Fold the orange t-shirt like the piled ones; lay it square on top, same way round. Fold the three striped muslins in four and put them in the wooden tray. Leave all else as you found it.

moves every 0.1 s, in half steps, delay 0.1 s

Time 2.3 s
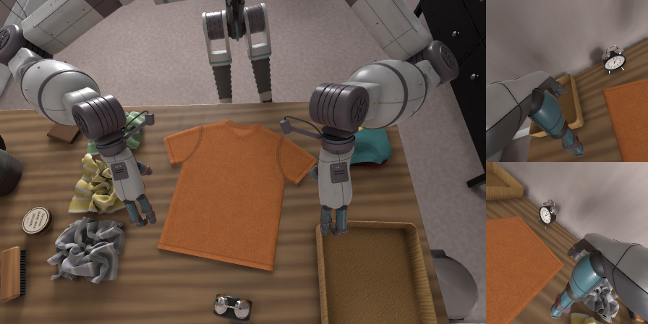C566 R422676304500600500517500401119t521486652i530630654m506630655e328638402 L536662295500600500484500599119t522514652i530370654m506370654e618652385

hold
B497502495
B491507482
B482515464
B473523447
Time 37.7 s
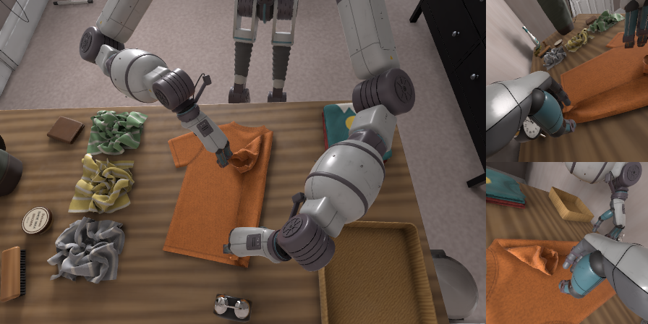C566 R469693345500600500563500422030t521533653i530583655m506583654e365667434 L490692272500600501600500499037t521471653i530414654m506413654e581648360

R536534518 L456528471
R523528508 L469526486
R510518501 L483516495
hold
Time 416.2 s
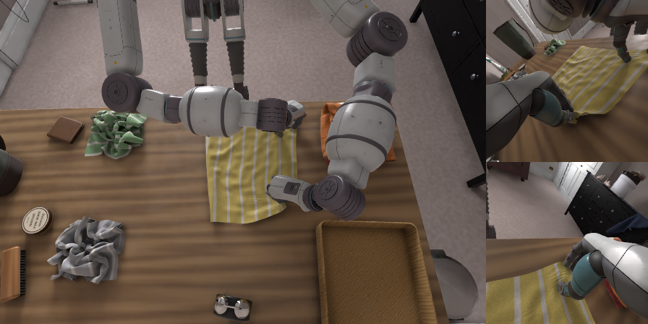C566 R526710376500600500571501571039t522529653i530588654m506587654e402661379 L516701309497600502592504462000t521452654i530437654m511437656e579637397

R497508497501500501500t500504500i500497500m500496500
Rt499504500i500497500m500496500
Rt500504500i500497500m500496500
Rt500505500i500497501m500496501
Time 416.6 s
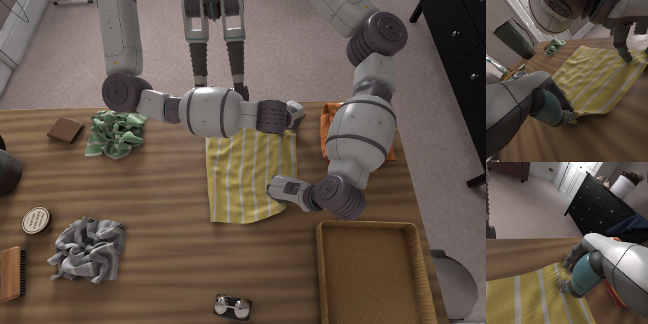C566 R526710376500600500571500571030t522532653i529585654m506581654e402661379 L516701309497600502592504462000t521452654i530437654m511437656e579637397

Rt500505500i500497501m500496501
R500510500500500500500t500505500i500496500m500495500
Rt500505500i500494500m500494500
R499508499t499505500i500494500m500495500
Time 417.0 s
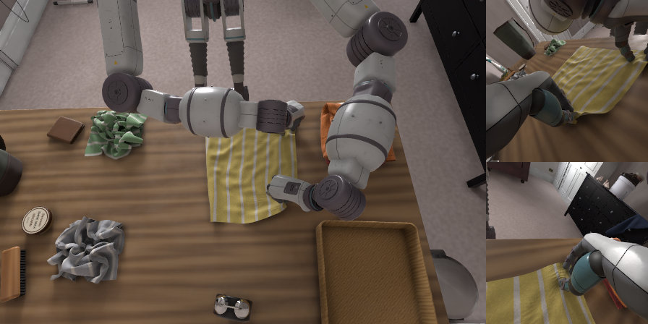C566 R526710376500600501571499571022t522537654i529582655m506577655e402661379 L516701309497600502592504462000t521452654i530437654m511437656e580637397

Rt499506500i500494500m500495500
Rt500506500i500494500m500495500
Rt500506500i500494500m500495500
R499510501t500508499i500494500m500495500
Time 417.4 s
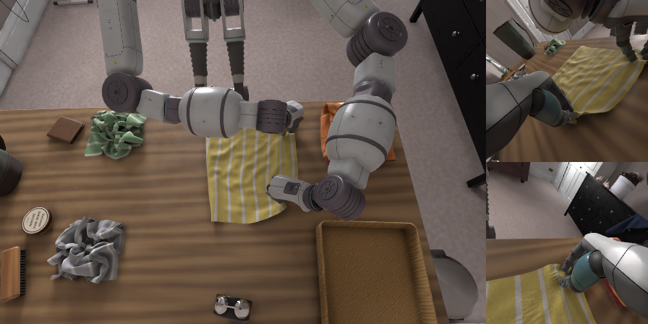C566 R526709376500600501571500571009t522542654i529574655m506569655e402661379 L516701309497600502592504462000t521452654i530437654m511437656e579637397

Rt500508499i500493500m500494500
R499508501t500508499i500493500m500494500
Rt500506500i501493500m500495500
Rt500505500i501493499
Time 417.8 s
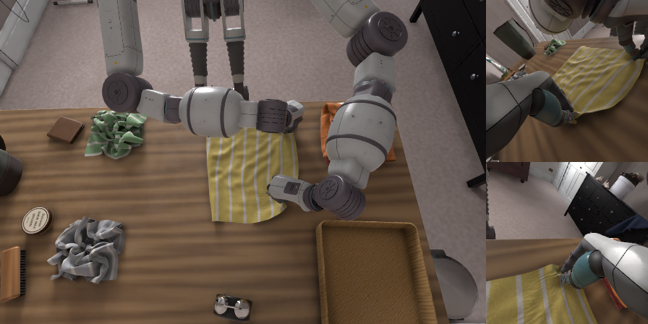C566 R526709376500600501571499571000t522550654i529567656m506562655e402661379 L516701309497600502592504462000t521452654i530437654m511437656e580637397

Rt500508497i500492497m500497498
R499510499t502522491i498483493m501493496
Rt504534484i498476489m501489494
Rt506537482i499473487m501489494
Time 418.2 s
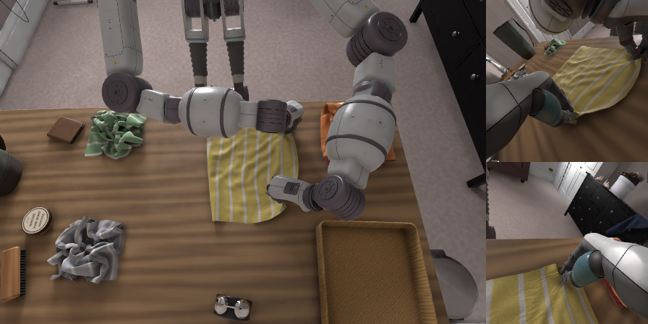C566 R526710376500600501571500571000t520553653i529563655m506559654e402661379 L516701309497600502592504462000t521452654i530437654m511437656e579637397

hold
Ri499474487
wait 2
R497504500 L503498500
R497500500 L503496500
R497492500 L504492499
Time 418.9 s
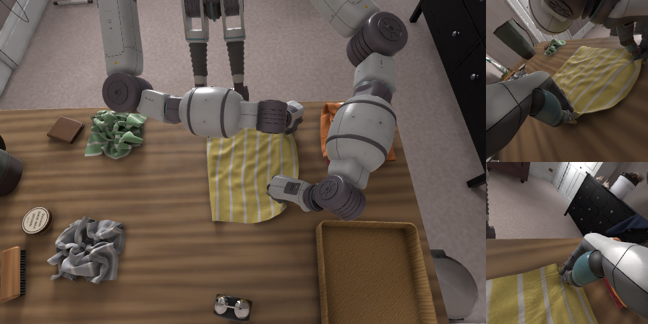C566 R526710376500600501571500571000t519554653i530563655m505558653e402661380 L516701309497600502592504462000t521452654i530437654m511437656e580637397

R500484500 L504490499
R500476500 L506488500
R501472501 L507486501501502501500
R500472500 L508486500
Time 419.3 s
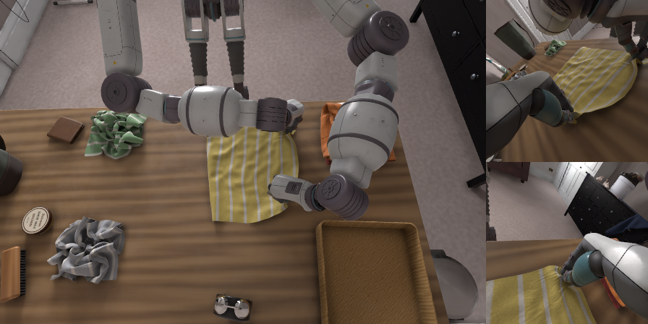C566 R526707376500600500571500571000t520554653i530563655m505558653e402660379 L517699309497600502592504462000t521452654i530437654m511437656e580637397

R500472500 L507486498
R500472500 L507486498
R500472500 L506484500
R500474500t502498500i500501499m501507501 L507486501e509488503
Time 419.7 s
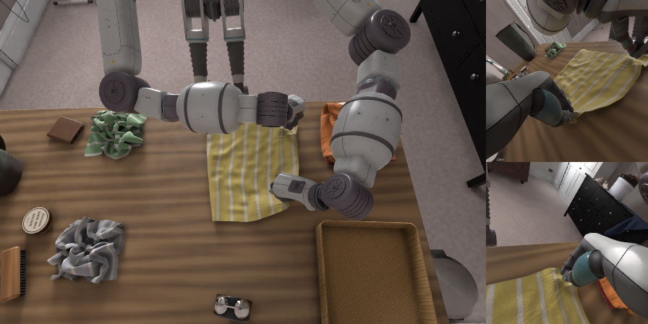C566 R526701376500600500571500571000t520554653i530563655m505558653e402658378 L519696309496600502592505461000t521452654i530437654m511437656e581636397

R500478500 L507488501
R500482500i500500499m501505501 L507490498
R501486499t503519493i499486495m500496498 L504492499500500503500
Rt503521492i499485494m500493497
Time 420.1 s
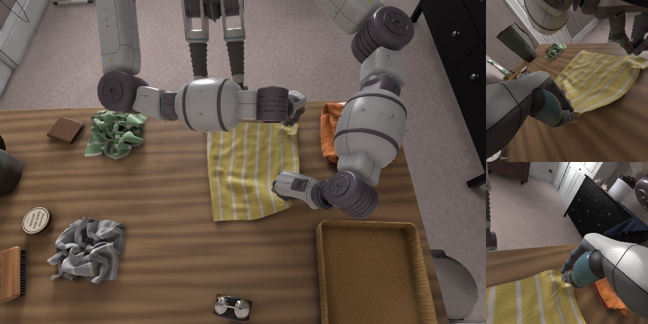C566 R526697376500600500571500571000t520552653i530566655m506563654e402656376 L520694309496600502592504461000t521452654i530437654m511437656e582634397

R500498500t502510496i499492497m500497499
Rt501500499i500498499m500501500
Rt501498500i501500500m500501501
R500500500t501501499i500499499m500501500
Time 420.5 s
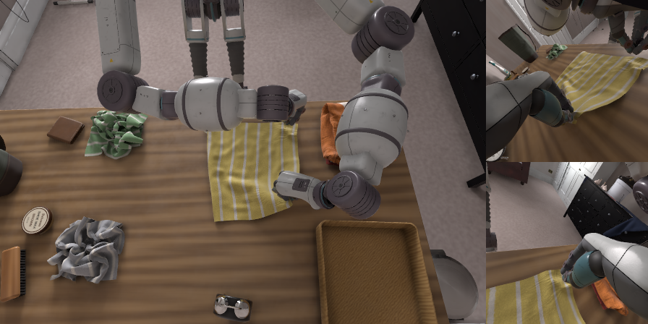C566 R526696376500600500571500571000t520553652i530565655m505563654e402656376 L520693309495600502592506461000t521452654i530437654m511437656e582634397

R500500500500502500500t501499500i500501500m500502500
R500500500500506500500t500487501i501513502m500514501 L500502500
R500502500500510500500t500471502i501522502m499527502 L500502500500498500500
R500504500500512500500t500469500i499529500m501529500 L500504500
